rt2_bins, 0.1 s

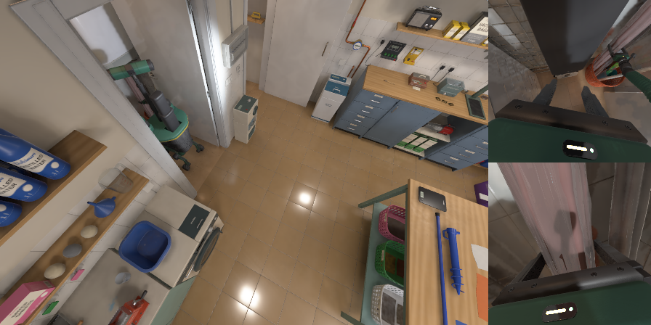R 822 -340 522, 94 -13 -31, -15 -99 -7, 110. L 552 168 954, 40 -19 -90, -42 -91 0, 59. Base. Camera -1515 860 2335, 20 -44 -88, -90 -44 1

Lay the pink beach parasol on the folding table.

0 131 128 127 128 128 128 1 128 128 128 128 128 128 119 128 128 128
